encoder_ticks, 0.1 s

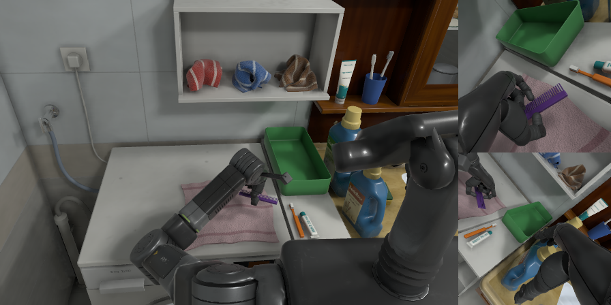R joints 68 67 -39 133 76 -80 34, 400 -219 242, 13 6 -99, 89 43 15, 96, tips 15 -12 123, 21 106 124, 4 106 125, -13 107 122, -28 104 102. L joints 51 28 -46 103 39 -83 28, 526 93 62, 0 0 -100, -92 38 0, 13, tips 17 -27 106, 17 -66 108, 6 -44 64, -10 -42 57, -22 -42 52. Torso joints 293. Base. Camera -252 249 786, 81 -7 -58, -6 -100 3
2818,2815,1609,3558,2914,1139,2439,96,15,-12,123,21,106,124,4,106,125,-13,107,122,-28,104,102,2633,2362,1522,3218,2488,1108,2369,13,17,-27,106,17,-66,108,6,-44,64,-10,-42,57,-22,-42,52,293,0,0,2048

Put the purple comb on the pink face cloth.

2818,2815,1609,3558,2914,1138,2440,96,15,-12,123,21,106,124,4,106,125,-13,107,122,-28,104,102,2620,2385,1539,3237,2448,1074,2438,0,17,-29,105,17,-62,106,6,-44,64,-10,-41,58,-22,-42,52,293,0,0,2048
